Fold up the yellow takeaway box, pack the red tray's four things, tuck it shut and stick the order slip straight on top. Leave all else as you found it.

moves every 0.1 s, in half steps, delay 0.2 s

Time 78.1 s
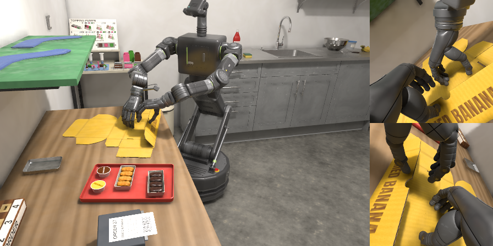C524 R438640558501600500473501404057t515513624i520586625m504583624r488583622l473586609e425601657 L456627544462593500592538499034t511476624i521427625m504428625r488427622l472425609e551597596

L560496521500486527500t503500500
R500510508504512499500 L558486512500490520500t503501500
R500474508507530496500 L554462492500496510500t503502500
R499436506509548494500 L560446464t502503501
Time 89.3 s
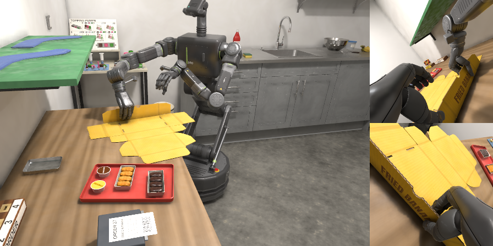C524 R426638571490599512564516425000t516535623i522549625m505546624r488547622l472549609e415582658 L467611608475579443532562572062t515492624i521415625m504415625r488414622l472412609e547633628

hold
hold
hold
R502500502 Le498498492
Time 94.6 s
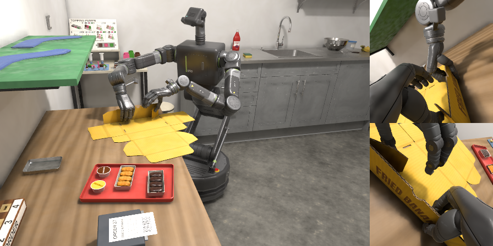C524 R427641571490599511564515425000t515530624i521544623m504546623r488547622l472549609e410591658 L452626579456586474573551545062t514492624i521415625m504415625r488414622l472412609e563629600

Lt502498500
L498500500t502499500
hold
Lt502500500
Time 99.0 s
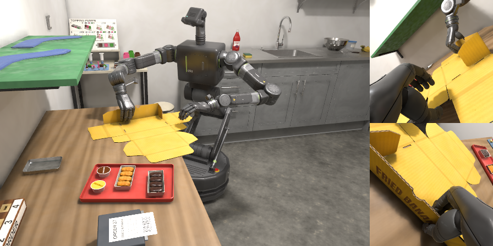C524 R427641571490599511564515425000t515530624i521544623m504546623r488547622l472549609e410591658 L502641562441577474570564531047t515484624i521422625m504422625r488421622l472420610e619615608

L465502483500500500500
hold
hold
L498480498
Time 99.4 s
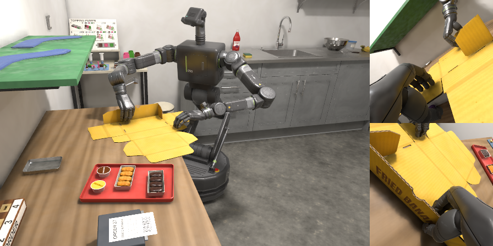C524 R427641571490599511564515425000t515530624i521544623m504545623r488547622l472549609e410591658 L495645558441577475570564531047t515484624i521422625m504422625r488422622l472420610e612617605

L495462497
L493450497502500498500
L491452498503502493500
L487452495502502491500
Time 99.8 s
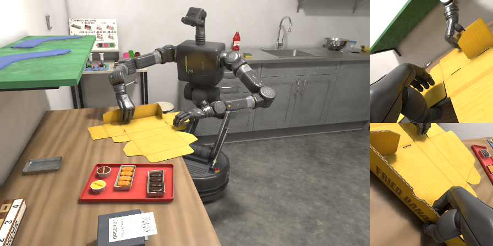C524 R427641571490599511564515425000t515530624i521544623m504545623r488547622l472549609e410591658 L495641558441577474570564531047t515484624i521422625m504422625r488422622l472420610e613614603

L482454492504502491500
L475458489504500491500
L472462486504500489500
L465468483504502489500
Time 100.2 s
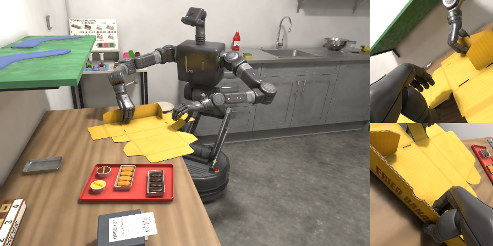C524 R427641571490599511564515425000t515530624i521544623m504545623r488547622l472549609e410591658 L493632557445580477574560532048t515485624i521422625m504422625r488422622l472420610e610607598

L461472480506502488500t500498500
L458480479506502488500
L456486477504500491500t500497501
L455494475504500491500e450480477
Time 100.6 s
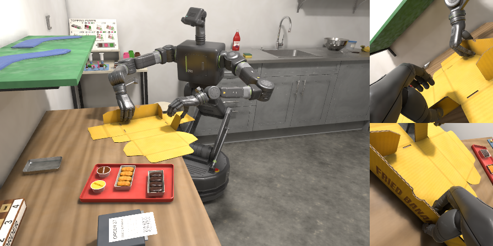C524 R427641570490599511564515425000t515530624i521544623m504545623r488547622l472549609e410591658 L486626553451585480578553533049t515486624i521422625m504422625r488422622l472420610e602601592

L455502475504500491500
L457510475504502489500t500497500
L460520478502502491500
L464526477502500491500
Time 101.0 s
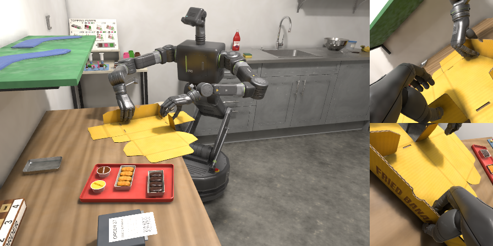C524 R427641571490599511564515425000t515530624i521544623m504545623r488547622l472549609e410591658 L478625549456588483581547534048t515485625i521422625m504422625r488422622l472420610e592598588

L468532478502500491500t500498499
L473536481504500491500
L480538484504502491500
L488526490
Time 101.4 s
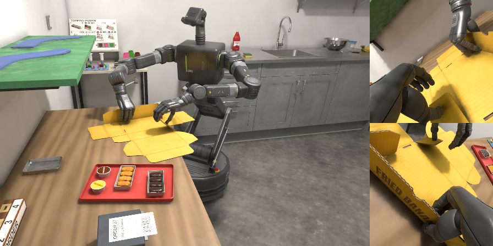C524 R427641571490599511564515425000t515530624i521544623m504545623r488547622l472549609e410591658 L472631544462591485585541534046t515483625i521422625m504422625r488422622l472420610e583599586

hold
Lt499501500
hold
hold
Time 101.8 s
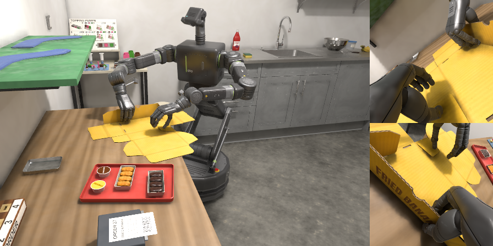C524 R427641570490599511564515425000t515530624i521544623m504545623r488547622l472549609e410591658 L470635543465593487586538534045t515482624i521422625m504422625r488422622l472420610e580599586

Lt499502500
hold
hold
Lt500502500
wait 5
Lt500502500
Lt500502501
hold
hold
hold
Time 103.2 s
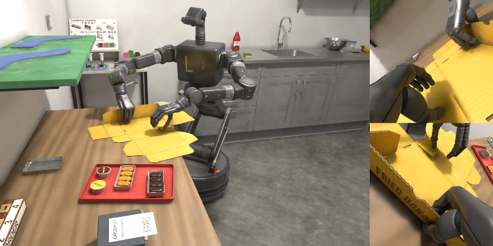C524 R427641570490599511564515425000t515530624i521544623m504545623r488547622l472549609e410591658 L470635543465593487586538534048t515485624i521422625m504422625r488422622l472420610e580599586

hold
R494520508t501508498i500499500 L503502495500508498500t500494499i500505500m500505500r500506500l500504500
R494510508t500501500i500501500 L508502492500516498500t500488499i500511500m500511500r500511500l500510500
R495506507t500499500m500501500r500501500l500501500 L514500491500520500500t500488499i500511500m500512500r500512500l500510500
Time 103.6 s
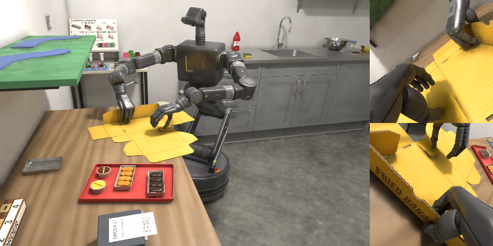C524 R427640571490599511564515425000t515530624i521545623m504545623r488547622l472549609e410591658 L470635543465593487587537533046t515484625i521423625m504423625r488423622l472420610e580599586

R495504507t500498500i500502500m500502500r500502500l500502500 L515498493500520500500t500489500i500511500m500511500l500510500
R495500507t500498500i500502500m500503500r500503500l500503500 L515496495500520500500t500498500i500504500m500505500r500505500l500505500
R497496505t500497500i500503500m500504500r500504500l500504500 L513496495500522500500t500498500i500504500m500503500r500504500l500505500
R499494504t500493499i501519502m500514501r500512500l500511500 L511498495500522500500t500501500i500501500m500501500
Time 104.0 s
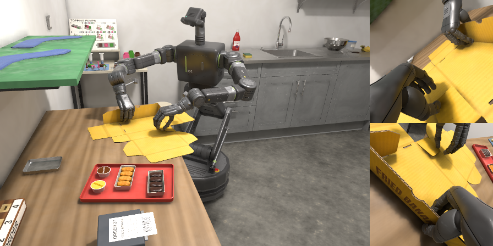C524 R426640571490599512564516425004t515528625i521546623m504547623r488548622l472551609e409590659 L473635541464593492591537521019t515471624i521436625m504437625r488435622l472433610e580601586

R498492502t500487499i501524502m500520502r500522500l499518500 L509502496500522500500t500493498i500504499m500502499
R500490502t500484499i501526501m500523502r500524500l500521501 L511502495500522500500t501483495i500509497m500505498
R505492503t500485500i499527499m500521501l499517501 L511502495500522500500t502476491i499513495m500507497
R525494511495506497500i499526497m500514500r500511500l500515500 L509502496500522500500t502482493i499509497
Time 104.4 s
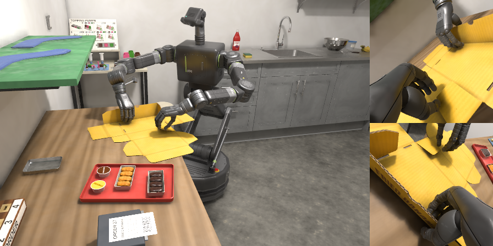C524 R426639571490599512564516425037t515516624i522568625m504567625r488569622l472568609e409590659 L475636540463593498593537507009t516464622i521441624m504439624r488438622l472435610e577603587

R544494521490512492500i498520497r500508500l501510499 L507502496500522498500t501493498i500504499m500502500
R556496528488514490500t500499500i500502501m500503500 L502504500500522498500t499515506i501493503m500494503
R558496530488514490500i500491503 L498506502500520498500
R560496528488514490500i501489503 L495510505500520500500t499513504
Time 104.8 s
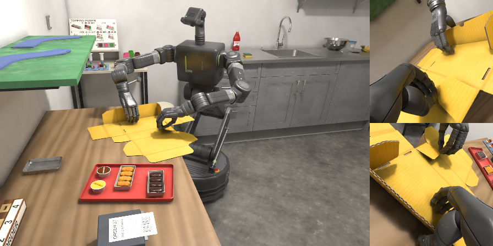C524 R433638574494600507560510420066t515506624i520593622m504581625r488581622l472584609e405591664 L476636539464593503593536493000t516456620i521443624m504443624r488438622l472435610e571603587

R559496526488516490500i500493501e482506529 L493508504500518500500t500507501
R561496525487516489500e483506526 L493510504500518498500t500505501
R555498525488514490500t501502500i500499500 L493514506500518498500
R537500518492508494500 L495514505t499505501
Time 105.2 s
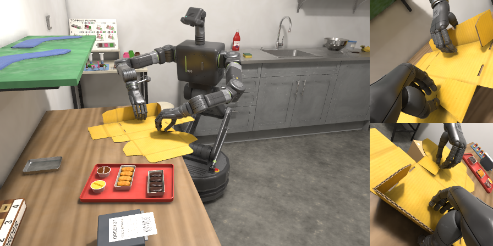C524 R445637579500600499551499414060t514506624i521582625m504581625r488582622l473584609e401593671 L475637539465593508591536481014t516467624i521438626m504438625r488438622l472435610e563601587

Rt501503501
Lt499507502
R504500499 L500512502500500500500
Rt501502500
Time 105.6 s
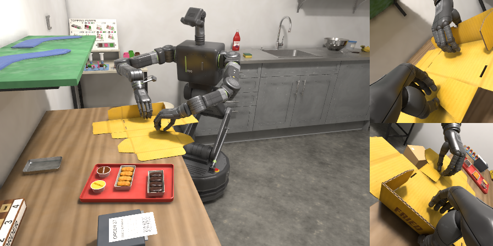C524 R449637581503600495548494413059t515507624i521582625m504581625r488582622l473584609e400594673 L475637540465593510590536476013t515466623i521438626m504438625r488438622l472435610e559600587

R502500500 Lt499508502
Rt501502500 L500514502
L500516502t498509502
L500518502
Rt501502500
L500520502t498510502
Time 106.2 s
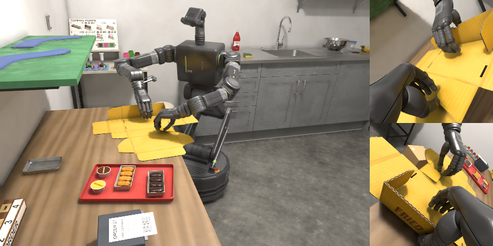C524 R450637581503600495548494413058t515508624i521582625m504581625r488582622l473584609e400594673 L475637540465593510590536475014t516466624i521438626m504438625r488438622l472435610e559600587

hold
Lt497511502
hold
L500522502t497512502
hold
Lt497513502
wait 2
R505490495498502500500t500496500i500505500m500505500r500505500l500505500 Lt496513503
R506478490496502499500t500495500 Lt496514503
R509458486493506497500t500495500
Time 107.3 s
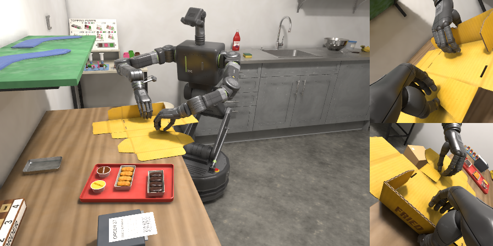C524 R450637581503600495548494412060t515507624i521583625m504582625r488583622l472586609e400594672 L474637540465593510590536475014t516467624i521438626m504438625r488438622l472435610e558600587

R508444482493510497500 Lt496514502
R509436477493514497500 L500522502
R508436474493514495500 Lt496515502
R510436471491514496500 L502522502
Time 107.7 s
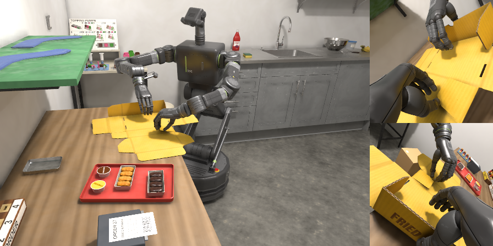C524 R451628577504599490543489410072t515499624i521586625m504586625r488587622l472589609e400591671 L474637540465593510590536475015t515467625i521438626m504438625r488438622l472435610e558600587

R512440471491514496500t501506501e510472479 Lt496514501
R515444468491514498500t501507501
R517448465491514498500t502509501 Lt497514501
R520452463491514498500t503511501
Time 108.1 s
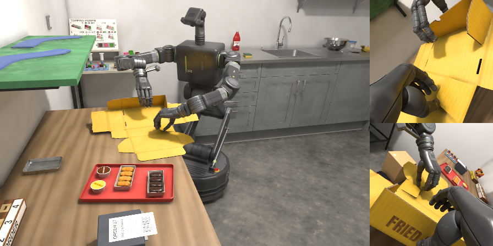C524 R453616571506599484533483407075t513496624i521586625m504586625r488587622l472589609e402586667 L474636540465593510590536475016t514469624i521438626m504438625r488438622l472435610e558600587

R523454458491514496500t504512501
R526460453493514497500t505513501 L502522502
R526464451493516497500t506512501
R525470449496518499500t506511501 Lt498513502
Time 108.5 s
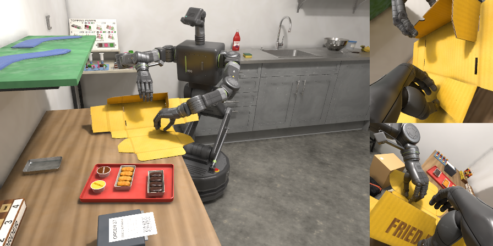C524 R456606564506598479524478406071t512500624i521586625m504586625r488587622l472589609e406582661 L474637540465593510590536475016t514469624i521438626m504438625r488438622l472435610e558600587

R525474449496518499500t506510501
R527478447496518499500t505508501
R527484447494518499500 Lt498513503
R528490444494518499500t504505500 L504522499
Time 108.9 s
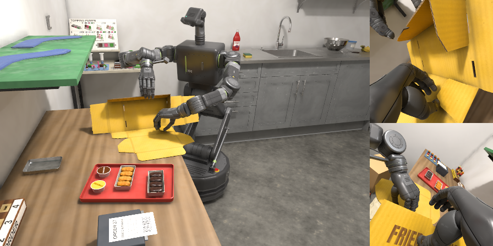C524 R461600554504597476513475404065t515506625i521586625m504586625r488587622l472589609e414579652 L474637540465593510590536475016t515469624i521438626m504438625r488438622l472435610e558600587

R527494449496516501500t503503500e547486463
R517500465498512500500t503501500
Rt502499500
R499504496t501498500 Lt497515502
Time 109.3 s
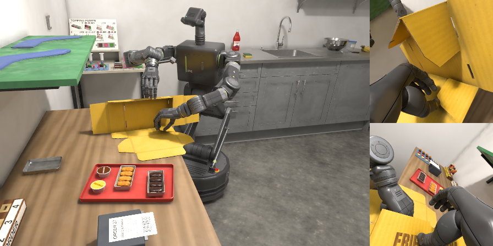C524 R465598544501596474503474404062t517509625i521586625m504586625r488587622l472589609e422576645 L474637540465593510590537475014t516467625i521438626m504438625r488438622l472435610e558600587

R500504500498500500500t501497500
Rt500497500 Lt497516502
Rt500497500
Lt496516502
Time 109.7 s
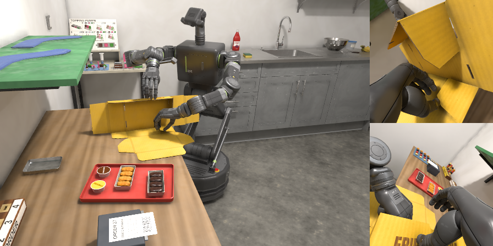C524 R465598544501596473503473404066t516505625i521586625m504586625r488587622l472589609e423576645 L474637540465593510590537475015t516467625i521438626m504438625r488438622l472435610e558600587

Rt500498500
Lt496516501
hold
Rt501501500
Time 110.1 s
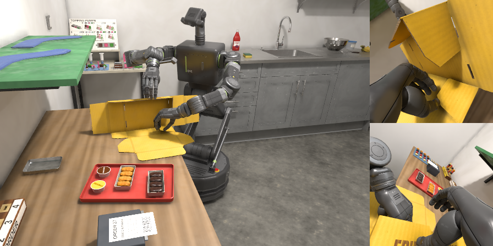C524 R465598544501596473503473404069t515502624i521586625m504586625r488587622l472589609e423576645 L474637540465593510590537475015t515468624i521438626m504438625r488438622l472435610e558600587

R500508500
R502514491t501502500
R506520482
R507524478t501503500
R505526478 Lt497514503
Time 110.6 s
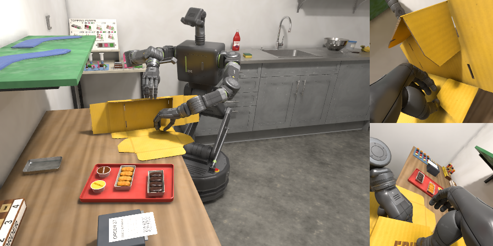C524 R466598543501596473503473404070t515502624i521586625m504586625r488587622l472589609e424576644 L474637540465593510590537475016t515469624i521438626m504438625r488438622l472435610e558600587

R503526485
L502524500
R498524498t500494500 L502524500
Rt500492500 Lt498515502
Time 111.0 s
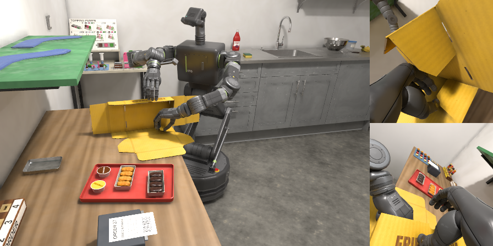C524 R467599540501596473503473404062t516509624i521586625m504586625r488587622l472589609e427576642 L474637540465593510590537475015t515468624i521438626m504438625r488438622l472435610e558600587

R496524499t499490500
Rt499489500
hold
Rt499489500
Rt499489500
Rt499489500 L514512491506492501500t498521501i500495500m500495500r500495500l500495500
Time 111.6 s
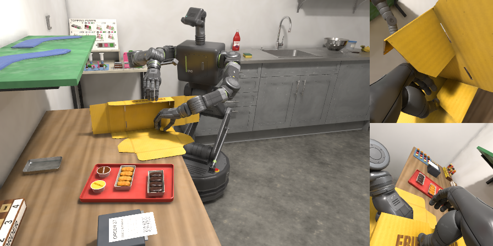C524 R467598539501596473502473404063t516509624i521586625m504586625r488587622l472589609e427576642 L475637540465593510590537475014t515467624i521438626m504438625r488438622l472435610e558600587

R496528499t499489500 L542492470516476507500t499529500i500489500m500489500r500490500l501491500
L570474456526458515500t499536499i500485500m500486500r500487500l500485500
R498528500t498489499 L586458462532446522500t501514499m500489500r500489500
Rt498488499 L589462484536442525500t501495500e648538522
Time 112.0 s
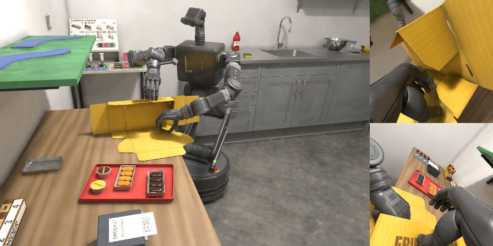C524 R467598539502596473502473404064t517507625i521586625m504586625r488587622l472589609e427576642 L481635535459590513590542492050t514493625i521428626m504428625r488428622l473426610e566602587

R497526505t498488499 L587472505539440526500t501487501e656534539
Rt499488499 L581480521541440526500t501489500
Rt500489499 L578486529541440526500
L581490541545444525500
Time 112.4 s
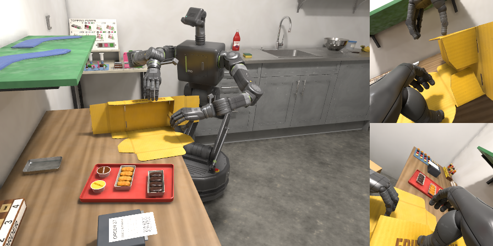C524 R467598539501596473503473404068t514503625i521586625m504586625r488587622l472589609e427575642 L498629534439578514576552539050t515487625i521422626m504422625r488422622l472420610e596609593

L587496556549450526500t500499500
R496530499t502494499 L586504573555460527500
Rt504497499 L584512592557474526500
R496528499t505500500 L574514594550488523500e585478577
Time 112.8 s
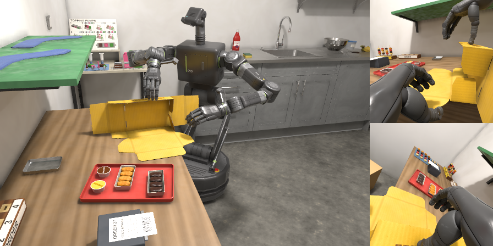C524 R467598540501597474503474404075t512496624i521586625m504586625r488587622l472589609e427575642 L514627545423562512547543577047t515484624i521422626m504422625r488422622l472420610e623606606

Rt506502500 L560516585543494519500e564482567
Rt506503501 L549514571536496516500e548488559
Rt506502501 L542512566532498515500e539492557
Rt505502501 L532514569526498515500e535494554
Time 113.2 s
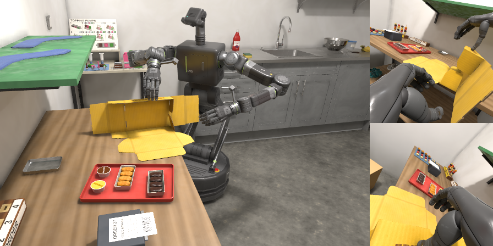C524 R467598539501597474503474403072t513499623i521586625m504586625r488587622l472589609e427575642 L527630562414545523535522591047t515484624i521422626m504422625r488422622l472420610e637601620

L521516573521498512500e528498551
R496526501 L511520577521500510500e523514554
Rt503494500 L488520585513500505500e513526548
R496526501t502493500 L461520589507500503500e504534534
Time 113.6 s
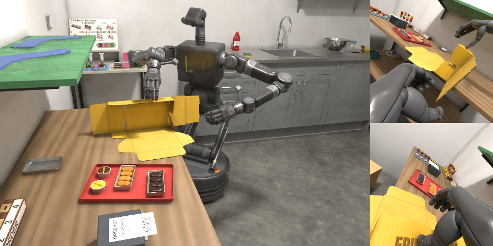C524 R467598539501596473503473404064t516507624i521586625m504586625r488587622l472589609e427576642 L532632576410534528533510594047t515484624i521422626m504422625r488422622l472420610e643601631

Rt502491500 L446504559e491522498
R498526500t501490500 L446488516e482506465
Rt501488500 L451480484
R498528500t501487499 L467484481
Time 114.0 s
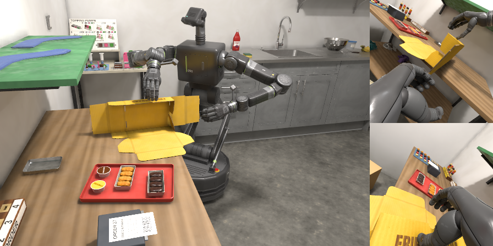C524 R467598539501596473503473404063t517509625i521586625m504586625r488587622l472589609e427576642 L524633588409532528532508594047t515484624i521422626m504422625r488422622l472420610e642605632

Rt501486499
Rt501486498
Rt501485498
R496528501t501485498
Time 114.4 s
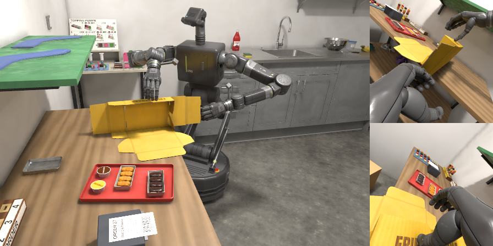C524 R467598539501596473503473404065t515507625i521586625m504586625r488587622l472589609e427576642 L520631585410532528532508594047t515484624i521422626m504422625r488422622l472420610e640604627

hold
Rt502488499
L500494490t500503500i500497500m500496500r500496500l500497500
R498530498t504493499 L507472449496498499500t500509500i500492500m500489500r500491500l500491499
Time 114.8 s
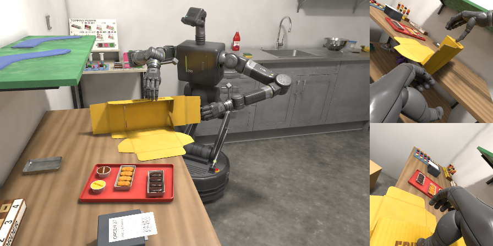C524 R467598540501596473503473404072t513499624i521586625m504586625r488587622l472589609e427575642 L520632585410532529533508594047t515484624i521422626m504422625r488422622l472420610e640604627

R498530498t505497500 L511456405493498497500m500488500e489478468
R498528498t507501501 L505458378493498497500m500490499e473492455
Rt508503501 L492472375m500494499l501499500e457514446
Rt508504501 L467484382e440526436
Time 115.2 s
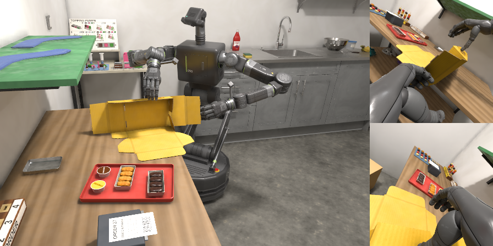C524 R467598540501597474503474403077t511494623i521586625m504586625r488587622l472589609e427575642 L522625570410534527532511594064t515492625i521414626m504412625r488414622l472411609e638601621

Rt508505501 L444488390e426528426
Rt508504501 L424490407m500499500e415522425
Rt508502501 L413490423500500498500m500501501e412516430
L410492445500504498500e413514440
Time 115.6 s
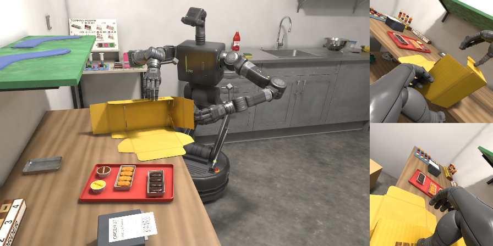C524 R467598539501597474503474403068t515503624i521586625m504586625r488587622l472589609e427575642 L512623548410533527532511594067t515493624i521414626m504409625r488413622l473411609e624606608

L416496462500508498500i500499500m500503501
R498524502t504492500 L430500479497512497500m500503500
Rt503491499 L442504490495516495500i500498500m500503500
Rt502489499 L453506500494518493500
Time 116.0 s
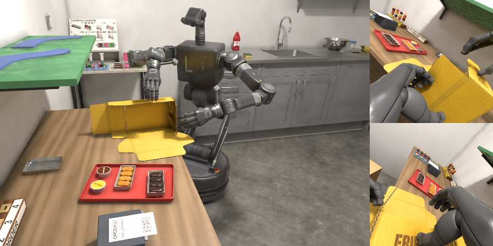C524 R467598539501596473503473404061t518510625i521586625m504586625r488587622l472589609e427576642 L496622539412535532537510592065t515493624i521416626m504412626r488413622l473411609e607610597

Rt501487499 L457508510494520493500i500496500
R498524502t501486499 L463508519494520491500
R498526502t500485499 L470510523494520493500
Rt500485499 L477510526492520494500
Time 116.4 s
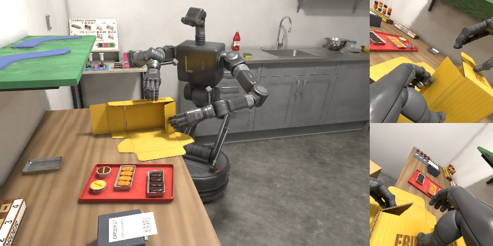C524 R467598539501596473503473404063t517508624i521586625m504586625r488587622l472589609e427576643 L488624541418540541549512586066t515493624i521412625m504413626r488413622l473411609e597611594

Rt500485499 L482508522492518494500
Rt500485498 L487504517i500502500
Li500503500
R498530502
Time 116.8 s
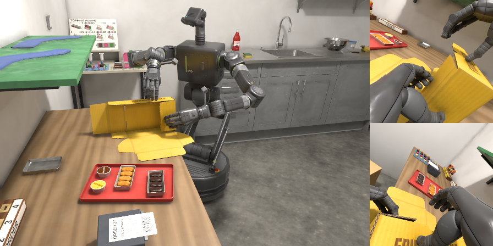C524 R467598539501596473503473404069t515502624i521586625m504586625r488587622l472589609e427575642 L485625545425545548559514580066t515493624i521411625m504413626r488413622l473411609e593612593

Li500504500
R496528501t503493500
Rt504495500 Li499505500
Rt505498500
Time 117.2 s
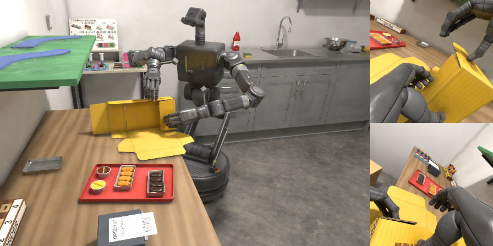C524 R467598539501597474503474404073t513498623i521586625m504586625r488587622l472589609e427575642 L485626545425545548559514580066t515493624i521411625m504413626r488413622l473411609e593612593

R500530498498500500500t505500500 L498500500500504502500t500495500i500502500m500505500r500505500l500506500
R502532489503500503500t505500500 L498500500503512503500i500501500
R504534483507502505500t505499500 L498500500504520507500m500505500r500505500
R506534480510502506500t504500500 L496498501505524511500t500496500m500500499r500505500l500505500
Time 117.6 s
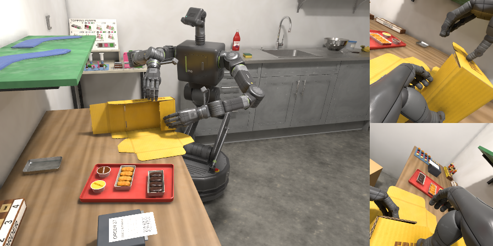C524 R467598539501597475503475403071t515500624i521586625m504586625r488587622l472589609e428575641 L485626545426544550561514578062t515490624i521411625m504416626r488417622l473416609e592613593

R506534480510500506500t505501500 L497498503505524511500t500496500m500499500r500505500l500505500
R504534483509500504500 L494498510506524509500t500496500r500505500l500505500
R504534483507502505500t505502501 L489498517507524505500t500496500r500505500l500505500
R503534485505502505500t505501501 L489500515507522503500t500496500i502502501m501500500r500505500l500505500
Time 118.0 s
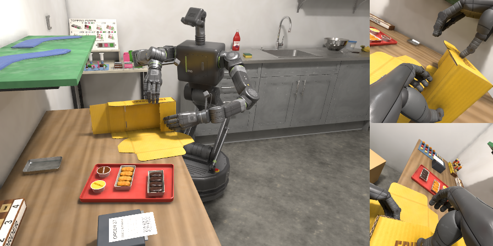C524 R469600535497599485504485401069t515502623i521586625m504586625r488587622l472589609e437573637 L486627545432538562571515569059t515486624i519410625m503414625r488423622l473422609e584614592

R503532487505500503500 L493500514505522503500t500496500r500505500l500505500
R500530492502500502500e519504492 L493500516502520502500i501505501m500502500r500494500l500492500
R499530494500502502500e509502496 L492500518502520502500t500495499i500506500
R499528496498502502500e502504500 L492500518500520500500t500495499i500507500m500503500l500493500
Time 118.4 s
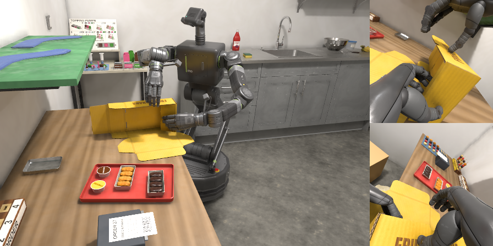C524 R470601532496599490504490401067t515504624i521586625m504586625r488587622l472589609e445571634 L485627548440534573580513559054t515482625i521411625m504415625r488427622l473425609e576613590

Re498510498 L494500518500518500500t500495499i500506500m500503499r500500499l500500499
R498528498498500500500 L494498518500516500500i500506500m500503499l500502500
Rt505500501 L496498519500514500500t500496500m500503500r500501500l500502500
L496498519500514500500i500504500l500502500
